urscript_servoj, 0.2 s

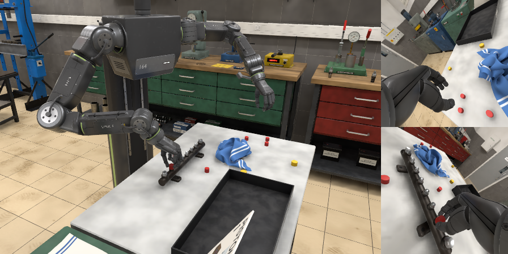R joints 0 42 -33 123 38 -59 -6, 364 -127 62, -1 -1 -100, 64 77 -1, 12, tips 13 26 105, 20 50 106, 5 51 106, -9 35 49, -18 35 44. L joints 100 96 -125 124 56 -35 28, 404 361 174, 0 0 -100, -97 26 0, 30, tips 13 -18 104, 18 -61 105, 4 -61 105, -10 -61 102, -23 -62 92. Torso joints 816. Base. Camera 1074 -710 603, -66 63 -40, 69 73 1
servoj([-0.0037, 0.7376, -0.5817, 2.1433, 0.6562, -1.0239, -0.0981]) # right
rq_move(218) # right
set_thumb([0.013, 0.026, 0.105]) # right
set_index([0.020, 0.050, 0.106]) # right
set_middle([0.005, 0.051, 0.106]) # right
set_ring([-0.009, 0.035, 0.049]) # right
set_little([-0.018, 0.035, 0.044]) # right
servoj([1.7475, 1.6669, -2.1882, 2.1727, 0.9824, -0.6173, 0.4972]) # left
rq_move(160) # left
set_thumb([0.013, -0.018, 0.104]) # left
set_index([0.018, -0.061, 0.105]) # left
set_middle([0.004, -0.061, 0.105]) # left
set_ring([-0.010, -0.061, 0.102]) # left
set_little([-0.023, -0.062, 0.092]) # left
set_torso([0.816])
set_base([0.000, 0.000, 0.0000])

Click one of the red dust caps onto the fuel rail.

servoj([0.0030, 0.7439, -0.5751, 2.1673, 0.6621, -1.0462, -0.0852]) # right
rq_move(214) # right
set_thumb([0.013, 0.025, 0.105]) # right
set_index([0.020, 0.051, 0.106]) # right
set_ring([-0.009, 0.036, 0.048]) # right
set_little([-0.019, 0.035, 0.043]) # right
servoj([1.7469, 1.6665, -2.1891, 2.1722, 0.9811, -0.6159, 0.4981]) # left
set_base([0.000, 0.000, -0.0002])
